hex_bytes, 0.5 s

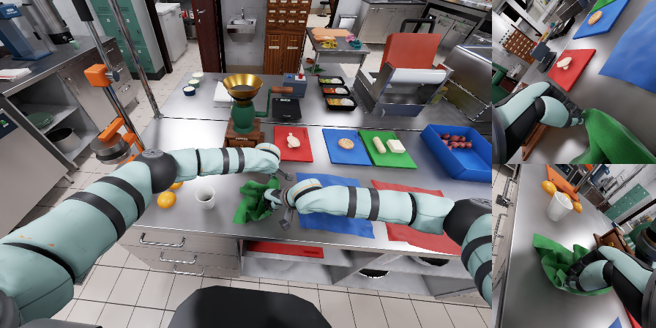R 79 568 317, 0 100 0, -64 0 76, 0, tips 14 35 105, 19 45 106, 3 40 105. L 101 563 459, 0 100 0, -36 0 -93, 0, tips 11 -34 105, 16 -44 106, 4 -36 104. Base. Head 6 46. Camera 1488, 0 74 67, 100 0 0

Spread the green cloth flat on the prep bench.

6876809357FD806791FFF800800800800800800800800800A0F76B9608057FD853FFF800800800800800800800800800800800800800800
